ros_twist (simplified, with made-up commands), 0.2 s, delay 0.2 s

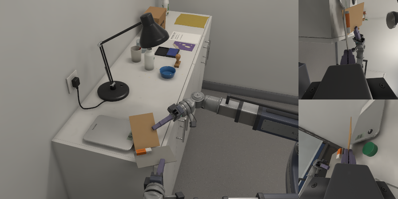R 707 -54 910, 61 77 -20, 25 -43 -87, 1. L 627 117 909, 10 -97 -21, 12 -20 97, 1. Camera 478 756 1725, 24 -75 -62, -95 -30 0

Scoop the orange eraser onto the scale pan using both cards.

right_twist: {linear: {x: 0.017, y: -0.178, z: 0.031}, angular: {x: 0.16, y: -0.04, z: -0.18}}
right_gripper: {position: 0.000}
left_twist: {linear: {x: 0.138, y: -0.091, z: -0.003}, angular: {x: -0.01, y: 0.00, z: 0.07}}
left_gripper: {position: 0.000}
